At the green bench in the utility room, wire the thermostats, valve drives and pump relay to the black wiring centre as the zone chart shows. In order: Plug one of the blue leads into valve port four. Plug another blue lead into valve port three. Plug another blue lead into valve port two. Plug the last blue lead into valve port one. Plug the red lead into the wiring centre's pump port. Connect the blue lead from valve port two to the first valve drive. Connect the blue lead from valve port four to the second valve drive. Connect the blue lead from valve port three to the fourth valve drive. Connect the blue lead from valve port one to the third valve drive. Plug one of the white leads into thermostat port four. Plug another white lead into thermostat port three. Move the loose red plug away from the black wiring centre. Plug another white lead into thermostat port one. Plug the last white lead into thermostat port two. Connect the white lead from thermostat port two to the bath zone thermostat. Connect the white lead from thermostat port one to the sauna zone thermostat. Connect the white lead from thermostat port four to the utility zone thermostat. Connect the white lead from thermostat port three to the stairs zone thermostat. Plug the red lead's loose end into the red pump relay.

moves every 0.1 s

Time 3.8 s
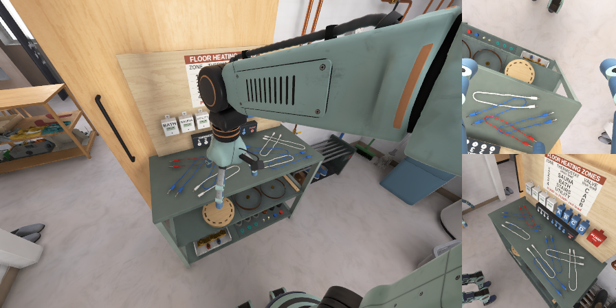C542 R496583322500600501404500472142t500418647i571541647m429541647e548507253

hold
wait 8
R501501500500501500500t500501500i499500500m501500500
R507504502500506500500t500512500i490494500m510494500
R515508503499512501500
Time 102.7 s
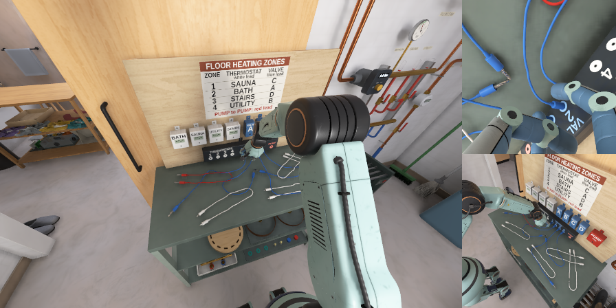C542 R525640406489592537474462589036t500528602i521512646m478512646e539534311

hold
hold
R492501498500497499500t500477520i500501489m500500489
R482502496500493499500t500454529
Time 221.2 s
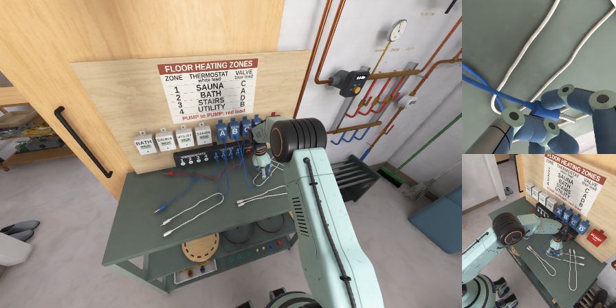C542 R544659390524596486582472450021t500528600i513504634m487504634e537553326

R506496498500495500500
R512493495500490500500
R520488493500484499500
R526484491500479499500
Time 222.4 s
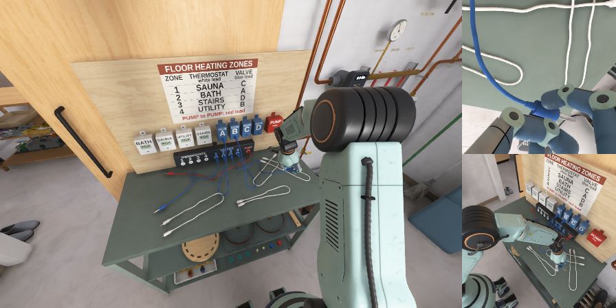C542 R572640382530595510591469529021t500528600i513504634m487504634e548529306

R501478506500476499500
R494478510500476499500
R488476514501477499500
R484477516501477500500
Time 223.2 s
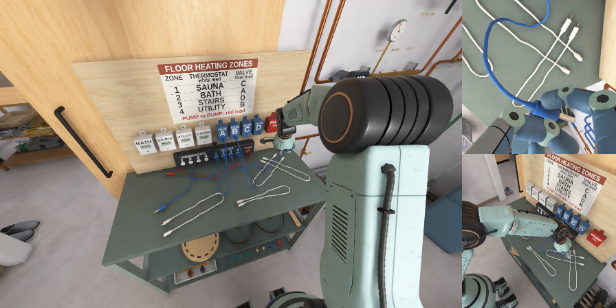C542 R560621396517594530545465582021t500528600i513504634m487504634e546523299

R481492524501477500500
R480496526501476500500
R480498526501476500500
R479498527501476501500
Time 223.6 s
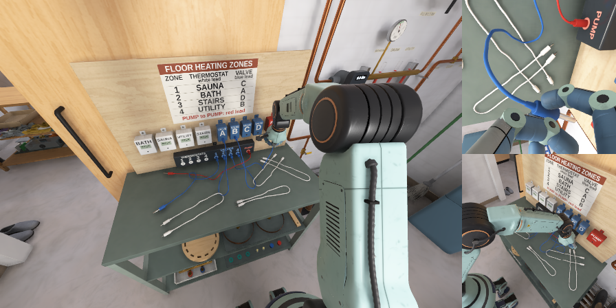C542 R552619407506593535513464593021t500528600i513504634m487504634e546527304

R479499528502476501500
R480501528502476500500
R480503527502477500500
R482506524501480501500
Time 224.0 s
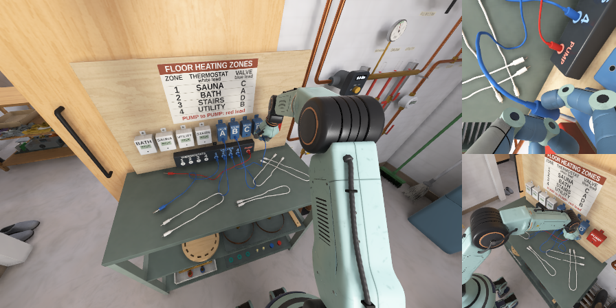C542 R542620419493593536481463591021t500528599i513504634m487504634e546535312

R488512517501487501500
R495516509
R499511503
hold
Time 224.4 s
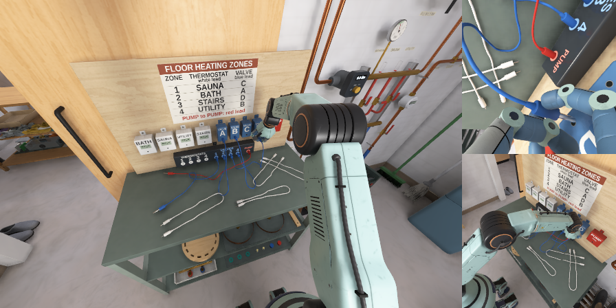C542 R540625423490593536474462589021t500528600i513504634m487504634e546540317

hold
R502502503500499500500
R504504506500498500500
R505504507500498500500
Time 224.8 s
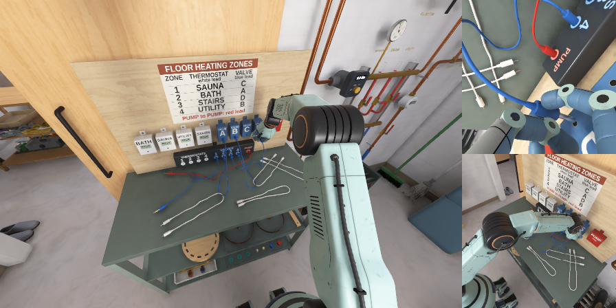C542 R541626424489593536473462589021t500528600i513504634m487504634e546542319

R505503507
R503502507500499500500
R502501507
R501498506
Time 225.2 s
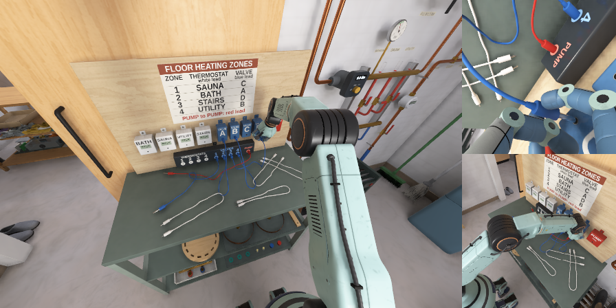C542 R543626427489593536472462588021t500528600i513504634m487504634e547545321

R499497505
R499495503
R499494501
R499495502
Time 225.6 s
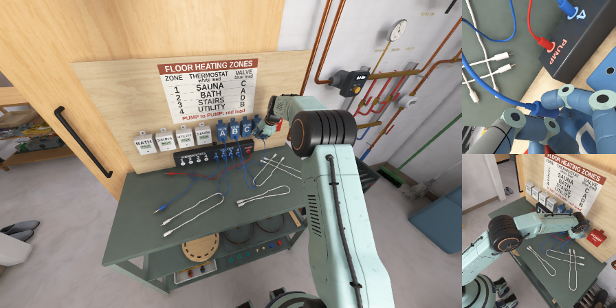C542 R542624428489593536472462588021t500528600i513504634m487504633e547546322

R498498504
R498501505
R499501505
R500500505
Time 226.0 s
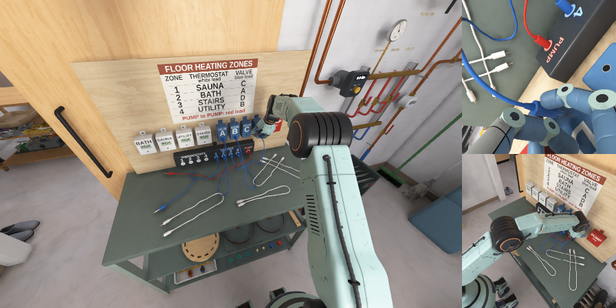C542 R542624430489593536472463588020t500528600i513503633m487503633e547547323

R500499505
R499498506
R498498506
R496500506
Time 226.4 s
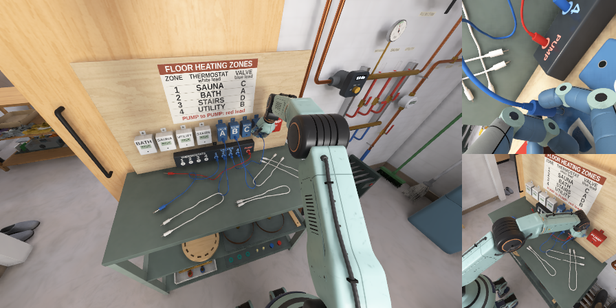C542 R541624432489593536472463588020t500528600i513501633m488501633e547549324

R496501506
R498501506
R499500506
hold
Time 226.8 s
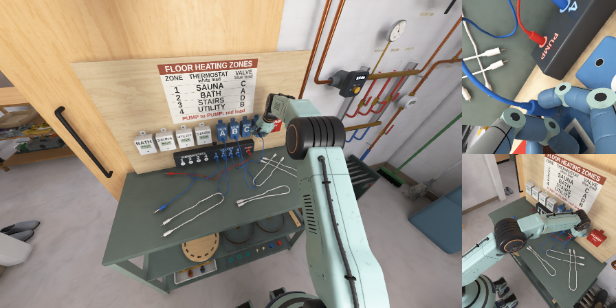C542 R541624434489593536472463588020t500528600i513500632m488500632e547551326

hold
hold
Rt500500501i507504499m493504500
Rt500500502i511512508m489512508
Ri509515507m491515507
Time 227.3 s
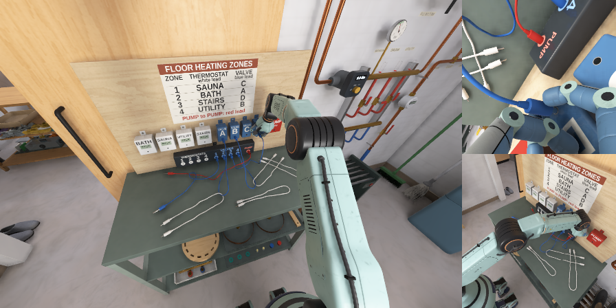C542 R541624434489593536472462588030t500528601i520506636m481506636e547552326

Rt500500502i507511506m492511506
Rt500500501i501503504m498503504
Rt500499497i497498503m501497503
Rt500499497i494494502m502497503
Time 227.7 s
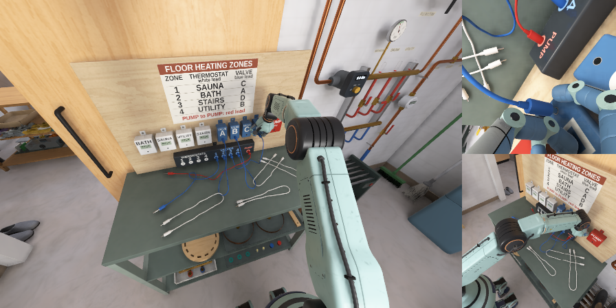C542 R541624434489593536472462588035t500528600i521511641m478512641e547552326

Ri495495502m500499503
Ri500500503m500500503
Rt500500501i502503504m500501503
Ri504504503
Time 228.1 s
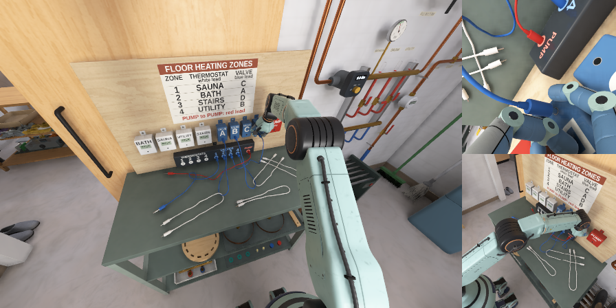C542 R541624434489593536472462588034t500527600i520510645m478511645e547552326

Rt500501502m500501502
Rm500502502
R501499496t500501502m500503502
R502497492m501503502
R503495490500501500500m501501500
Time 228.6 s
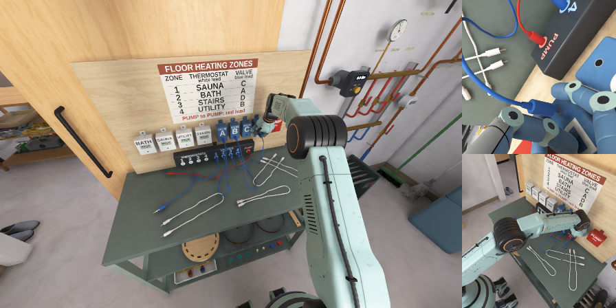C542 R541623432489593536472462588037t500528602i522512646m478514647e547549324

R504495489m501499499
R504495489500501500500i499501501
R503496490500502500500
R502498494
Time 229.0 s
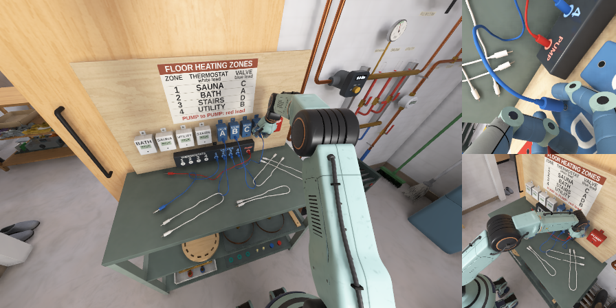C542 R542621428489592537474462589036t500529602i522513646m479513646e547544320

R501499498
hold
hold
Ri493496501m507495500
Ri491494499m509494499
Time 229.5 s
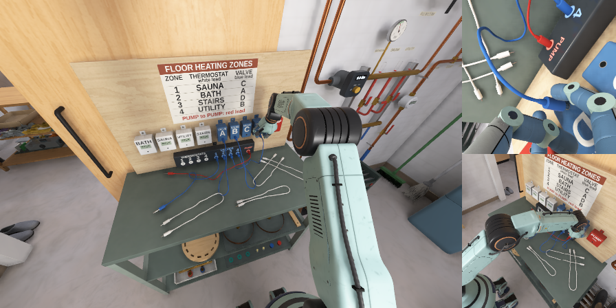C542 R543621427489593536474462589032t500529602i519511647m481511647e547543320

Ri490494498m509494499
Ri488493496m510494497
Ri488493496m511494497
Ri488494495m511494496
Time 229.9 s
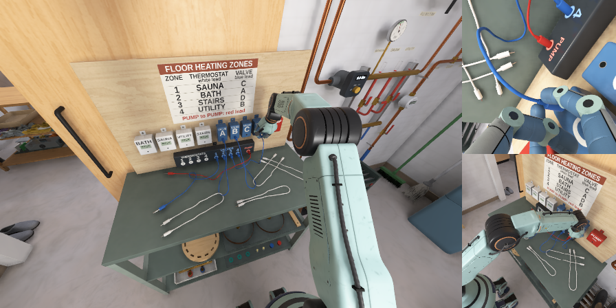C542 R543621427489593536474462589017t500529602i510503645m490504645e547543320

Ri486495493m512496495
Ri484496491m514496493
Rm514497494
Rt500499498i485497492m513498494
Ri485498492
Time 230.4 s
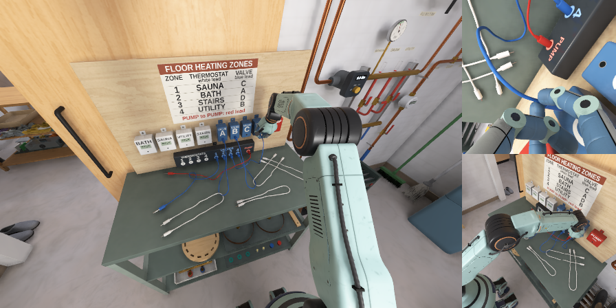C542 R543621427489593536474462589014t500528601i509502645m492502645e547543320

hold
hold
R500500501
R501499502
R500498503
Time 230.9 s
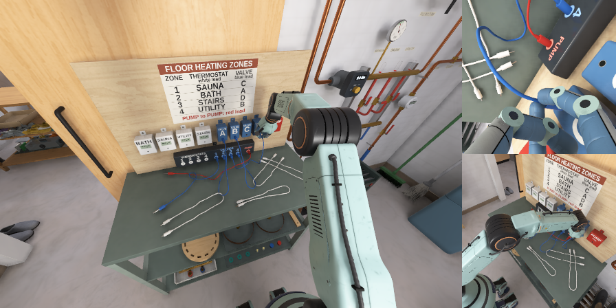C542 R543621428489593536474462589014t500528600i509502645m492502645e547544320

R499498504
R498499505
R497500506
R497502507
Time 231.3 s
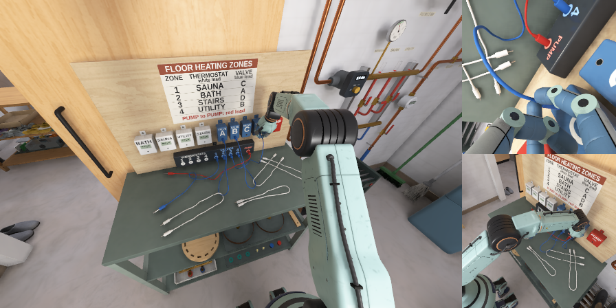C542 R542621429490593536474463589014t500527600i508497643m492498644e547545322

R497503509
R498502510
R499502511t500500499
R499501511i489506497m511507497
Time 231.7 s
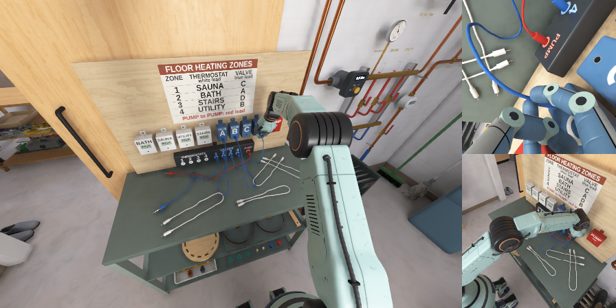C542 R542621431490593536474463589017t500528600i509493641m492493642e547547324

R498500512t500500501i487507497m512508497
R497500512i487508497
R495499512
R495500511t500501502
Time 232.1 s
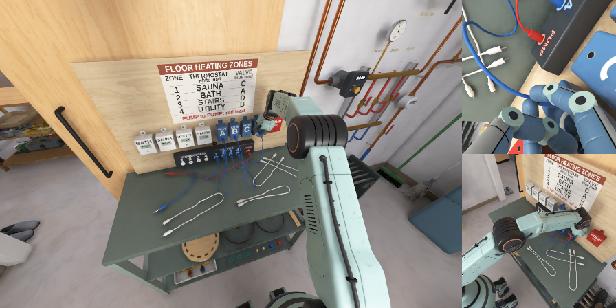C542 R541620433490593536474463589017t500528601i510492642m494492641e547550325

R495502509
R495503510
R495504512
R497504511t500499497
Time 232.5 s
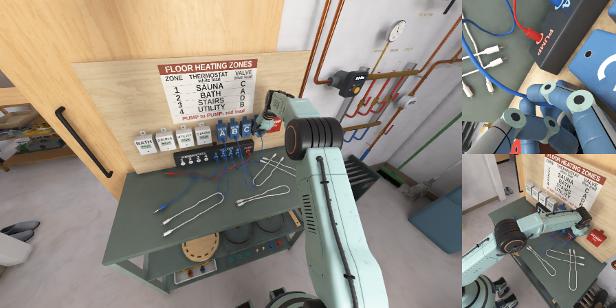C542 R541621435490593536474463589022t500529603i509488640m494488639e546552327

R499504510t500499498
R498503510
R497502509
Rt500500501i491508499
Rm507510500
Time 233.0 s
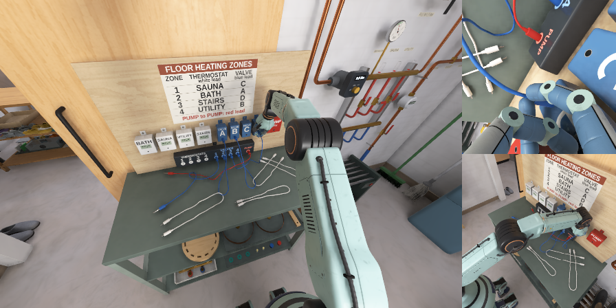C542 R541621435490593535474463589022t500528601i510487640m494488639e546553328

hold
hold
R498501503t500500497
R500501499t500498498i492508500
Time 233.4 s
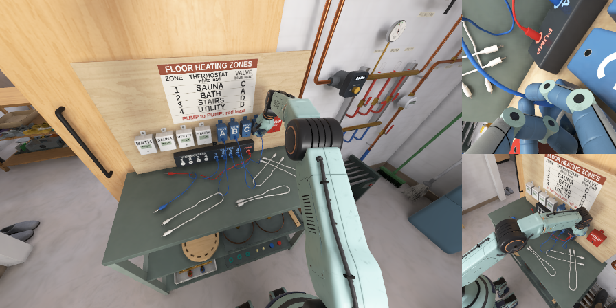C542 R541621435490593536474463589022t500528601i510487640m494488638e546552327

R501502496t500499496
R502501493t500500499i491504498m508508499
R502501491t500501500i490501496m509504497
R502501491t500501502i489498494
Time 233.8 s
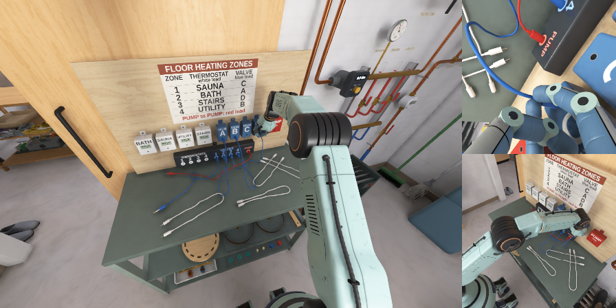C542 R542621431489592537474462589014t500527598i510496643m494497642e547547323

R502501493
hold
hold
hold
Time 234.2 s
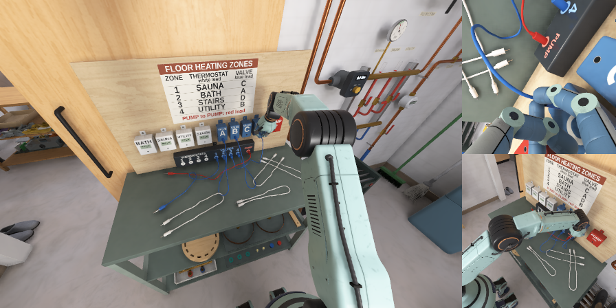C542 R542621430489592537474462589013t500528600i509496643m494500643e547546322

Ri507504501m491505503
Rt500500499i507504500m493504500
hold
Ri506506500m493504500
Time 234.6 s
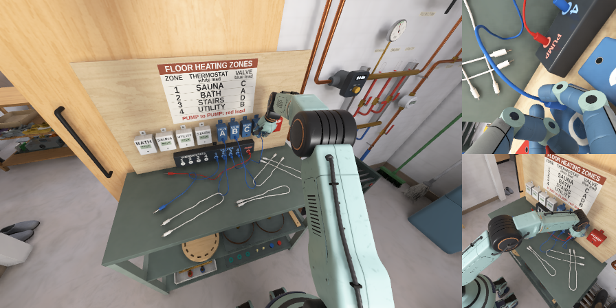C542 R542621429489593536474462589020t500528599i514500642m489504643e547546322

Rt500500501i508510503m490507503
Ri507510503m490508503
Rt500500502i505508504m494506503
Ri502504502
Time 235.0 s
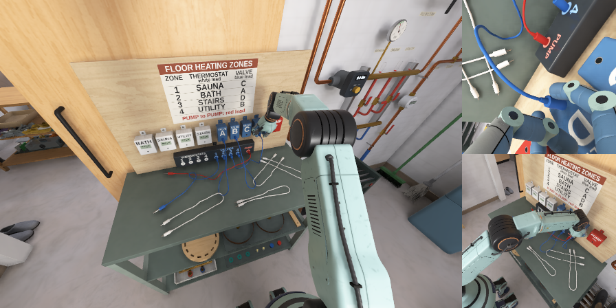C542 R542621429489593536474462589035t500528601i522511646m479511646e547546322

Rt500501502i500502501
Ri499501500
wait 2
R500492499
R501484496
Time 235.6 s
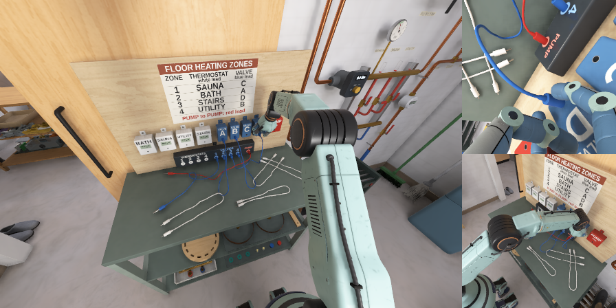C542 R542619429489592537474462589036t500529602i521512646m478512647e547545321

R504480488
R506480480
R509482471
R510486466
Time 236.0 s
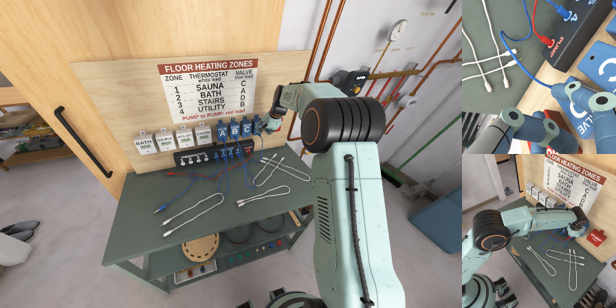C542 R545612421489592537474462589036t500529602i521512646m478512647e548536313

R509490471
R506493479
R503497489
R501499497
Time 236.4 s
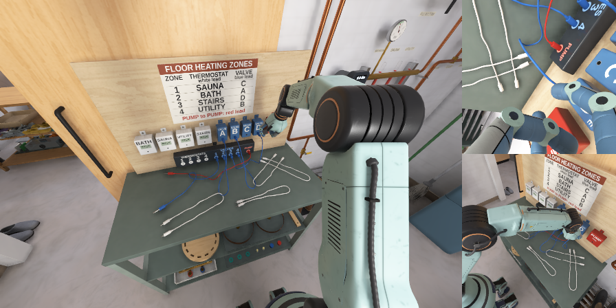C542 R547608411489592537474462589036t500529602i521512646m478512647e548528305

hold
hold
R493502496499496500500t500489511i498499491m502499490
R484504492500492500500t500463527i498499487m502499487
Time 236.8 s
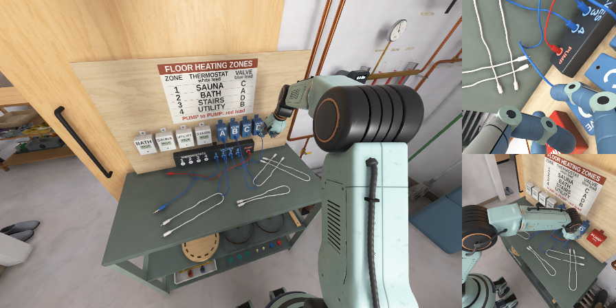C542 R545609410488593536471463588029t500523608i519511642m481511642e548528305

R474506487500488500500t500456527i499499488m501500488
R465508482500484501500
R459508479501480501500t500479508
R456508477501479501500m500500499
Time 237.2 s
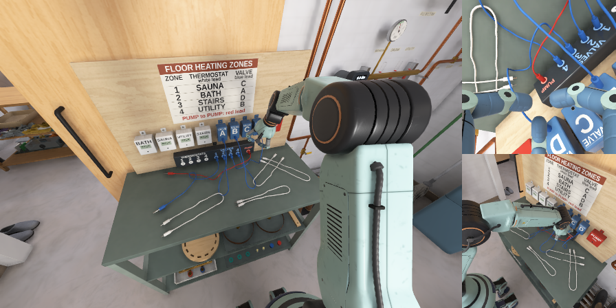C542 R529612403479592533450461577026t500481633i519510633m481511633e545525301

R455506477500479501500t500495502
R454505477500478501500t500498501
R454503477500478501500t500499500
R454501477500478501500t500500499
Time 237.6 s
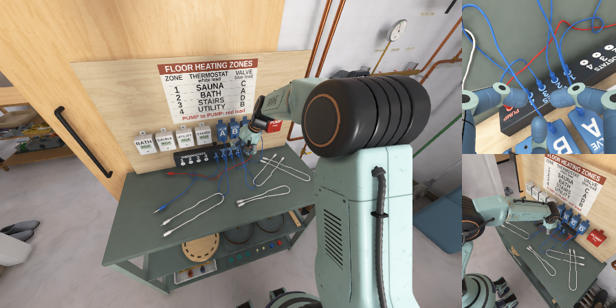C542 R511614394470592526430461560028t500478634i519511633m481511633e540523298

R453500477500478501500
R454500477500479501500
R453500477500478502500
R453500477499478502500
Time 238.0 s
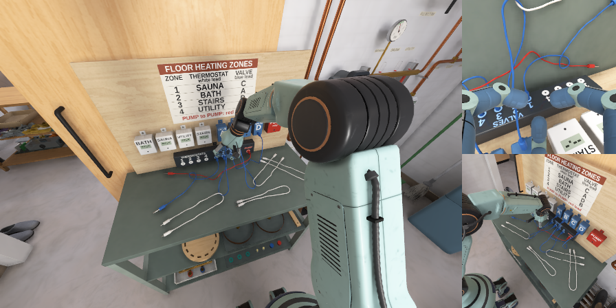C542 R488614382462591513414459530028t500478633i519511633m481511633e534523297

R454500478499479501500
R453500477500478501500
R453499478500478502500
R453500478500478502500
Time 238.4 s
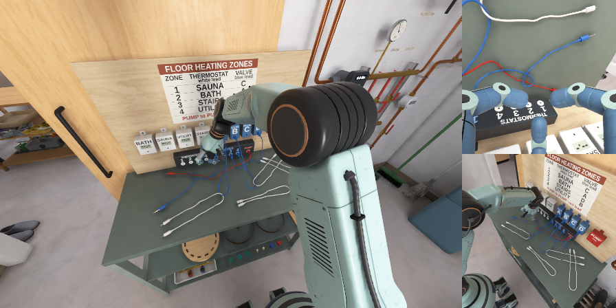C542 R470614373459591502409459505028t500478633i519511633m481511633e528525298

R453500478500478501500
R453501477499478501500
R453504477499479501500
R454511479499480502500
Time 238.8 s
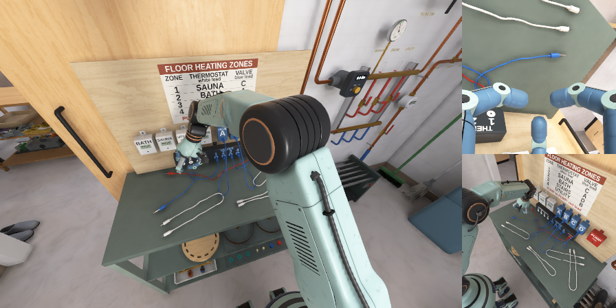C542 R447615362460591486414458472028t500478633i519511633m481511633e518531301

R459522481500481502500
R465532483500484501500
R472540486500487501500
R476545488499490501500
